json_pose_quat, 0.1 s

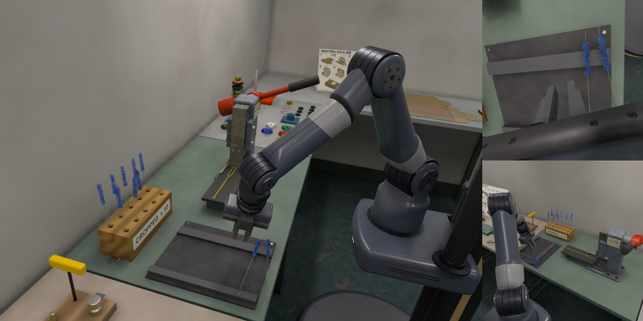R 477 269 78, 17 -21 -96, -98 -14 -14, 18. Base. Camera 330 963 660, 20 -87 -46, -96 -26 6
{"arm": {"position": [0.477, 0.269, 0.078], "rotation": [0.021, 0.744, -0.654, 0.134], "gripper": 0.018}, "base": [0.000, 0.000, 0.000]}

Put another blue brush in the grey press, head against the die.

{"arm": {"position": [0.453, 0.271, 0.071], "rotation": [0.011, 0.721, -0.690, 0.070]}}
